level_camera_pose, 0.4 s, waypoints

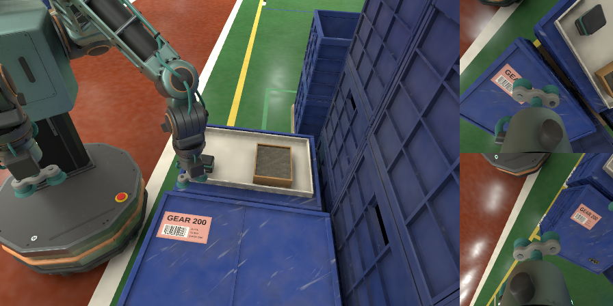R -319 377 311, 0 100 0, 81 0 59, 40. L -80 524 452, 0 100 0, 89 0 45, 40. Camera 1137, 2 69 73, 100 -3 0
R420594328500600500581500559040 L480631363500600500589500545040

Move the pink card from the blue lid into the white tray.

L476633344500600500592500538040
